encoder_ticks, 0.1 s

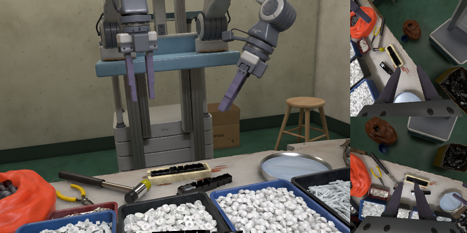R joints -6 37 90 0 53 -4, 757 -137 918, -1 0 -100, -17 98 0, 30. L joints 0 47 90 38 55 30, 748 64 866, -9 -51 -86, -84 50 -21, 44. Torso joints 668. Camera 1409 -173 1048, -95 16 -28, 18 98 -7
1982,2471,3069,2047,2656,2001,30,2051,2585,3075,2482,2675,2394,44,668

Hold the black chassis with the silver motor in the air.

1958,2568,2950,2049,2671,2001,30,2038,2677,2997,2580,2657,2454,44,668
